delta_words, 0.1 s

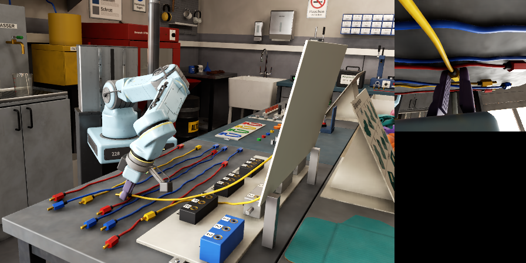R -165 378 831, -38 92 10, -24 0 -97, 15. Camera 393, 1 24 97, 100 -4 0

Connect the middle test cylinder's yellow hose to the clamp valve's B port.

R right 2 up 8 near 1 tipaway 0 close 15
